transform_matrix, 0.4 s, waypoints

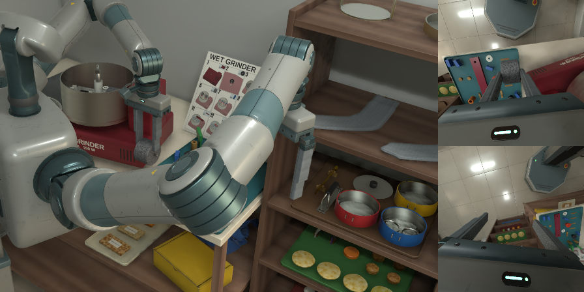R 401 -452 385, 0 0 -100, 0 100 0, 128. L 422 90 160, 0 0 -100, -38 92 0, 50. Base. Camera -260 -1080 1012, 54 66 -53, 80 -60 7
right matrix: -1.000 0.001 -0.003 0.401 0.001 1.000 0.003 -0.452 0.003 0.003 -1.000 0.385; gripper: 0.128
left matrix: -0.924 -0.383 -0.002 0.422 -0.383 0.924 0.000 0.090 0.001 0.001 -1.000 0.160; gripper: 0.050
base: 0.000 0.000 0.000

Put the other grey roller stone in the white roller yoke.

right matrix: -1.000 0.001 -0.002 0.400 0.001 1.000 0.002 -0.451 0.002 0.002 -1.000 0.385
left matrix: -0.892 -0.451 0.000 0.381 -0.451 0.892 -0.004 0.182 0.002 -0.003 -1.000 0.291; gripper: 0.034
